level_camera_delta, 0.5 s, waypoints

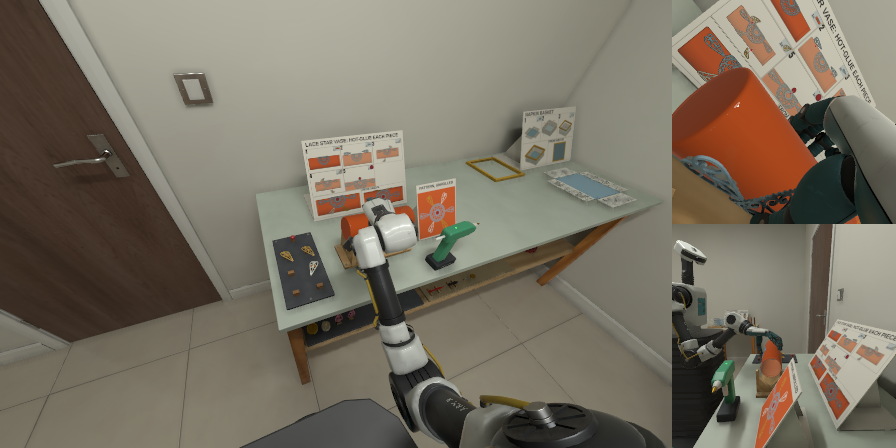R 130 463 511, 20 87 46, -31 -39 87, 72, tips 15 5 125, 21 92 126, 4 92 125, -13 89 122, -27 91 109. Base. Camera 594, 2 68 74, 100 -3 0

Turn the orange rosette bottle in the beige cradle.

R502506496548500517486t501519500i499487501m500494500r500498500l500500500 B500500500
